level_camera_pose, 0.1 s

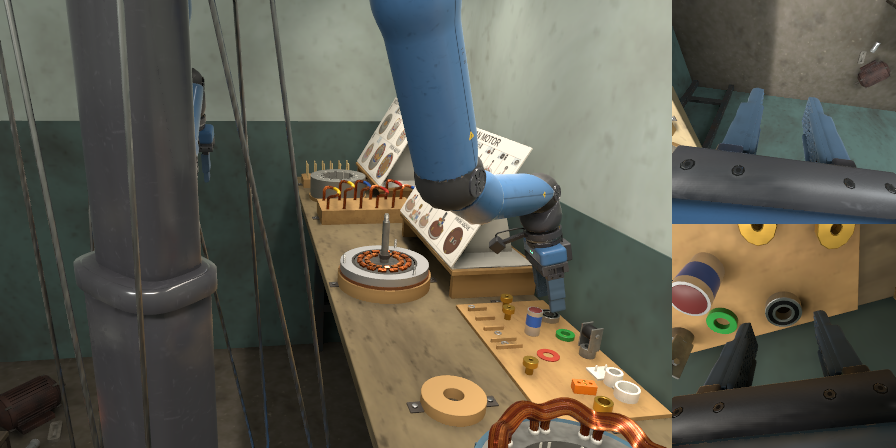R 439 466 955, 25 97 1, -2 0 100, 57. L -328 299 1234, -3 97 25, -99 -1 -10, 40. Base. Camera 515, 1 32 95, 100 -2 0
R610617489525597501498500600057 L418575558497597525401499490040 B500500500

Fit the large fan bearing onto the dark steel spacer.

R610618489526597501498500600057
